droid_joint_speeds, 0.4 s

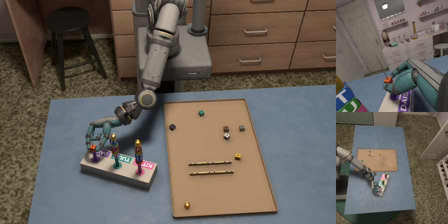R joints -9 44 -25 97 86 -37 32, 605 -244 937, 83 -33 -45, -37 -93 0, 6, tips 14 26 105, 13 52 105, 6 37 55. Torso joints 514. Base. Camera 1371 -81 1852, -70 5 -71, 8 100 0

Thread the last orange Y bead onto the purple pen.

[0.00, 0.00, 0.00, 0.00, 0.00, 0.00, 0.00, 0.84, 0.000, -0.013, 0.000, 0.000, 0.009, 0.000, 0.000, 0.000, 0.005, 0.000, 0.000, 0.000, 0.000]
